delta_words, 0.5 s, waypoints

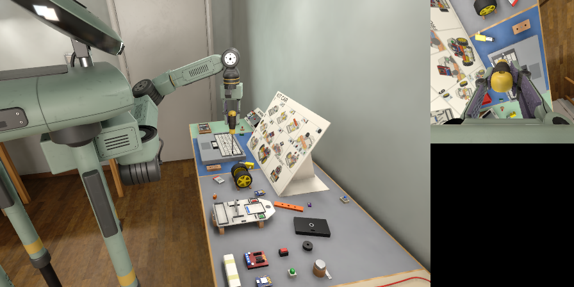R 53 359 955, 0 100 0, -97 0 23, 31. Base. Camera 555, -2 44 90, 100 5 0

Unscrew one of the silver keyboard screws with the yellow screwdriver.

R left 1 down 8 cw 21 close 9 B500500500
